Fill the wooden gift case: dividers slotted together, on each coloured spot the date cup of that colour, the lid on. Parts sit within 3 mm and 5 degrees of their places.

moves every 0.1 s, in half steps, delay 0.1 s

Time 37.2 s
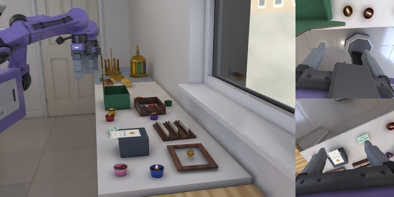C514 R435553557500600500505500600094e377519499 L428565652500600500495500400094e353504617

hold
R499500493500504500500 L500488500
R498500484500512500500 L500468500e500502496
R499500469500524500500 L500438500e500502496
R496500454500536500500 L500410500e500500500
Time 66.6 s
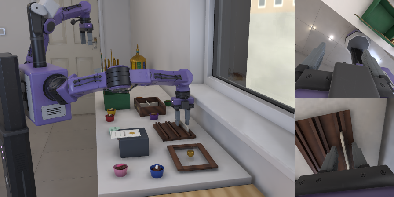C514 R541620590499600500598500522036e474553540 L404536742500600500557500418094e363502671

hold
hold
R500490500
R500470500
R494446513
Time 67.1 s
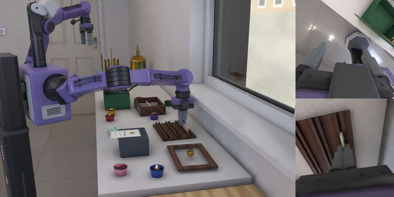C514 R541620590499600500598501522004e474553540 L404536742500600500557500418094e363502671

R484426536
R475426555500508500500
R472442562500520500500
R473462560500534500500
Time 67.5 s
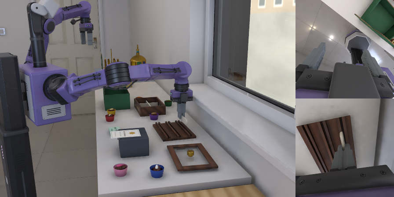C514 R539610594500600500598500521004e473550542 L404536741500600500557500418094e363502671

R475478557500542500500
R475486555500548500500
R474492558500550500500
R472494562500550500500
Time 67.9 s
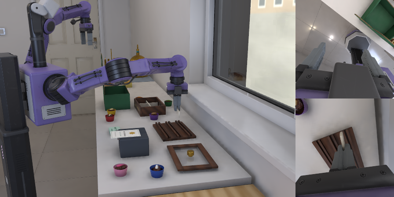C514 R535605603500600500600500501004e474547545 L404536742500600500557500418094e363502671

R470496566500550500500
R469498569500550500500e508500530
R466500575500552500500
R465500578500552500500
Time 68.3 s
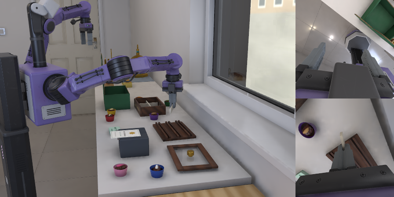C514 R531605613500600500597500474004e475546550 L404536742500600500557500418094e363502671

R463502582500552500500
R463502582502550501500
R463504582502550501500
R463504582503552499500
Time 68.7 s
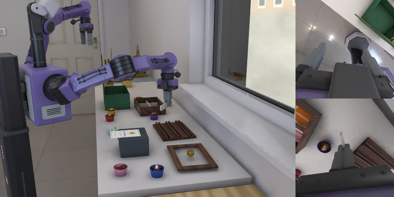C514 R526605624500600500587500451004e477545557 L404536742500600500557500418094e363502671

R463504582500552500500
R462502584500552500500
R463502582500550500500
R463502582500550500500
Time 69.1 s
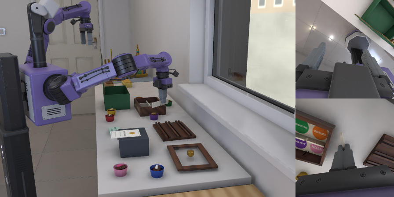C514 R520605636500600500571500429004e478545565 L404536741500600500557500418094e363502671

R463504582501550498500
R463504582500552500500
R463504582500552500500
R466502575500546500500
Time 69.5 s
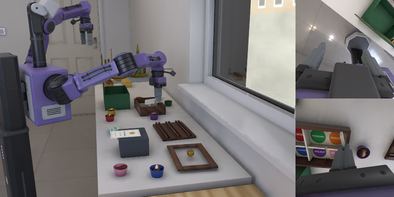C514 R513606651500600500546500411004e478545575 L404536742500600500557500418094e363502671

R472502562500538500500
R480500544503526499500
R489502524
hold
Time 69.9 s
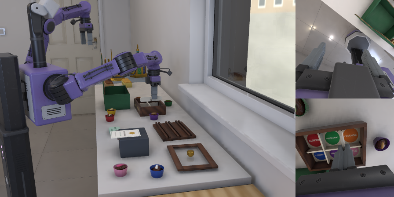C514 R509606662500600500524500403004e477546584 L404536742500600500557500418094e363502671

R498500504500502500500
hold
hold
hold
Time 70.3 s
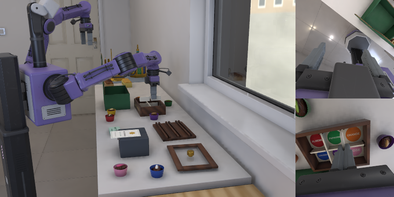C514 R508607663500600501522501402004e476546585 L404536741500600500557500418094e363502671

R501512498500502500500
R501524498
R500536500
R500540500
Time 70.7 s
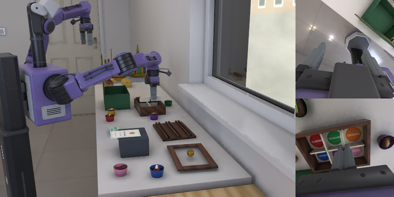C514 R508608663500600500521500402004e477547585 L404536742500600500557500418094e363502671

R500542500
R500542500
R500542500
R500540500
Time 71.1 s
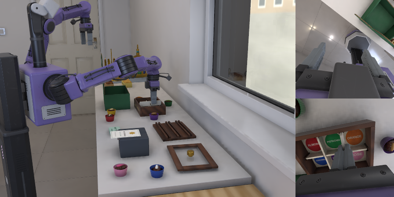C514 R508613663500600500521500402004e478549585 L404536742500600500557500418094e363502671

R500536500
R501534498
R501530498
R501526498
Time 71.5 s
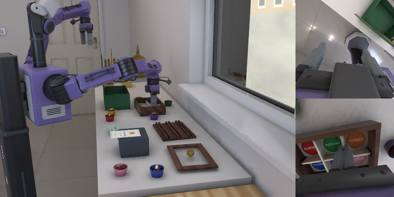C514 R508619663500600500521500402004e478552585 L404536742500600500557500418094e363502671

R500520500
R500518500
R500512500
R500504500
